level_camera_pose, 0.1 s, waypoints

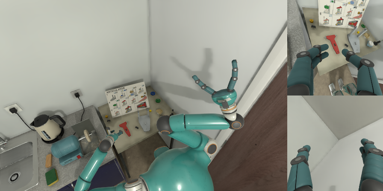R 258 363 468, -42 -77 48, 80 -57 -20, 126, tips 0 -75 146, 12 74 147, -12 74 147. L -258 992 581, 9 63 77, 96 -25 9, 34, tips 0 26 146, 12 -25 147, -12 -25 147. Base. Camera 2045, -4 72 70, 100 5 0
R564591367458423548580443480126t500500500i500500500m500500500 L435748395509563577596475509034t500500500i500500500m500500500 B500500500

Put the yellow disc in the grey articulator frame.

R565591367457424548580443481126 L432752397501573568591471529034
